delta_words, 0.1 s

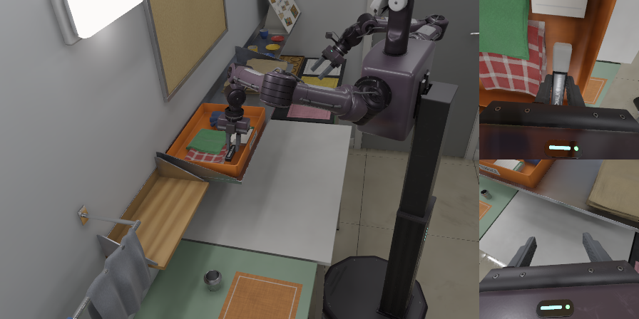R 274 836 1735, -73 67 -16, -22 -1 98, 79. L -101 904 1300, -12 99 -11, 96 9 -28, 23. Base. Camera 1324, -5 59 80, 100 8 0

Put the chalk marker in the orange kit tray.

R right 0 L down 19 away 1 tipnear 1 tipright 2 close 3 B500500500
